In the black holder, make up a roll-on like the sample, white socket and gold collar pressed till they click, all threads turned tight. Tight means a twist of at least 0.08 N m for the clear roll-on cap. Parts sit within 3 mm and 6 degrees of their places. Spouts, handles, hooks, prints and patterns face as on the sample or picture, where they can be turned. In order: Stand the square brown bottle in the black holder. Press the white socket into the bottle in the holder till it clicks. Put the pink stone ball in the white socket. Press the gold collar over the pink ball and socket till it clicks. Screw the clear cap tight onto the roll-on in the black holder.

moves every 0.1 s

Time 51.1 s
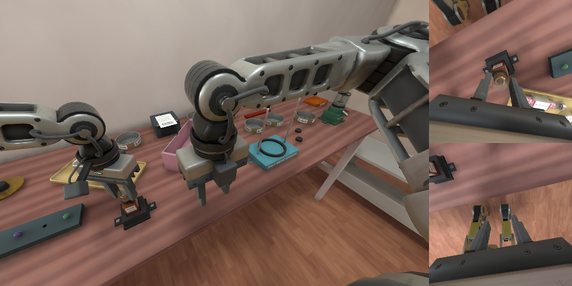C537 R500571299500600500587500550044e569512321 L443589311500600500400500504037e394513262

L500500500500446500500
L500500500500446500500
L500500500500445500500
L500500500500445500500e504490500
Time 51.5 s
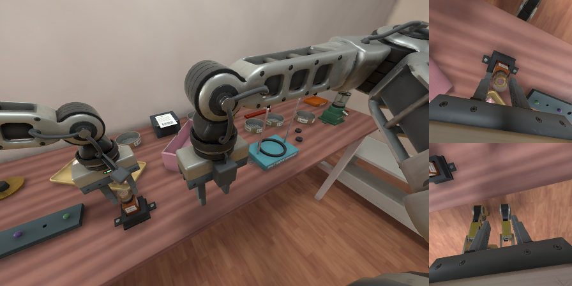C537 R500571299500600500587500550044e569512321 L443590311500600500428500430037e395511262

L500500500500445500500
L501499500500445500500
L500500500500449500500
L500500500500468500500
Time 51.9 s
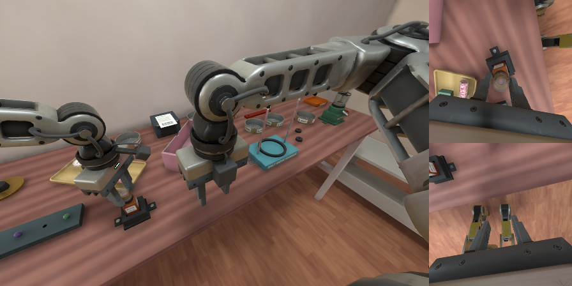C537 R500571299500600500587500550044e569512321 L443589311500600500490500401037e397507262

L500500500500488500500
hold
L500500500500500500483
hold
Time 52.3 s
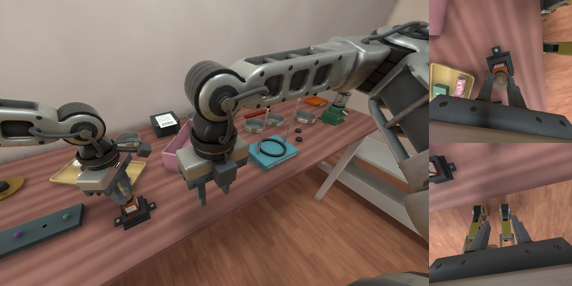C537 R500571299500600500587500550044e569512321 L443590311500600500501500400027e397507262

hold
hold
L500500500500500500492
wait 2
L500500500499523500500
L500500500499546500500
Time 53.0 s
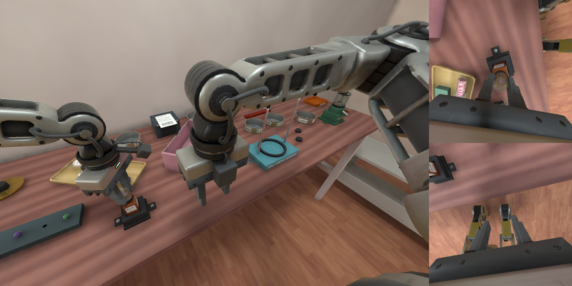C537 R500571299500600500587500550044e569512321 L443589311500600500488500401027e397508262

L500500500500554500500e497507500
L500500499500554500500
L500500499500555500500
L499501500500555500500
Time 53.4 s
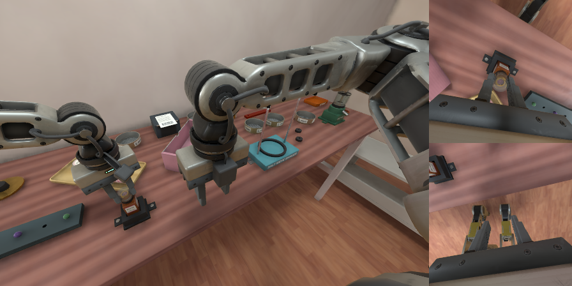C537 R500571299500600500587500550044e569512321 L443589311500600500426500433027e395511262

L499500500500555500500e498505500
L499500500500555501500
L500500500500555501500
L500500500500555500500
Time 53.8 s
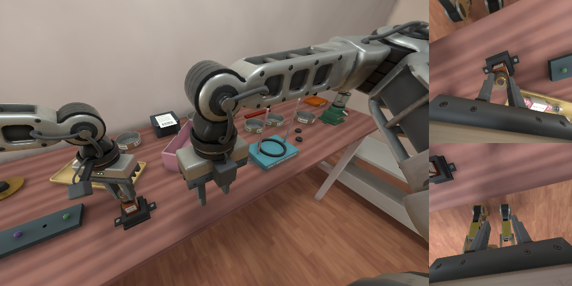C537 R500571299500600500587500550044e569512321 L443590311500600500400500508027e394514262

L499500500500555500500e498503499
L499500500500555500500
L500500500501555501500
L500500500501555501500
